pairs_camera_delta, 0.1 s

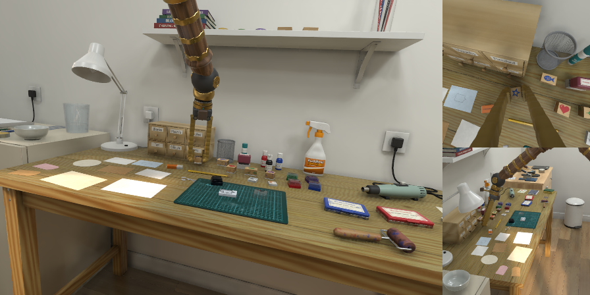R -95 36 978, -13 85 52, 99 6 15, 30. Camera 282, 8 -98 -20

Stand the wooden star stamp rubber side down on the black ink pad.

position x=+10 y=-30 z=-20 grip=-8
